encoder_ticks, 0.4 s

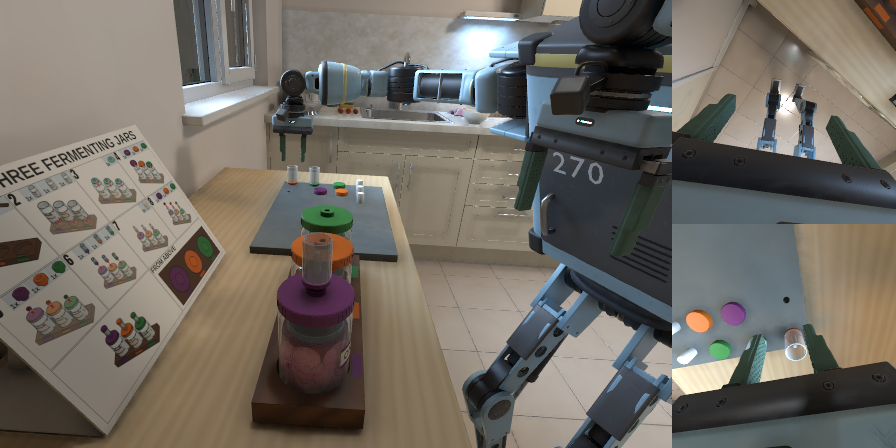R joints 96 80 -74 64 88 -88 -83, 426 -690 120, 1 1 -100, 92 -40 0, 46. L joints 132 35 -90 129 -71 88 -86, 336 107 244, 0 0 -100, 0 -100 0, 110. Torso joints 439. Base. Camera 725 355 396, -36 -84 -41, -93 37 5
3142,2957,1208,2771,3049,1044,1099,46,3550,2441,1024,3513,1239,3054,1068,110,439,0,0,2048

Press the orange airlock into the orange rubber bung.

3199,2928,1139,2620,3063,1062,979,46,3554,2441,1027,3513,1243,3057,1068,110,437,0,0,2048
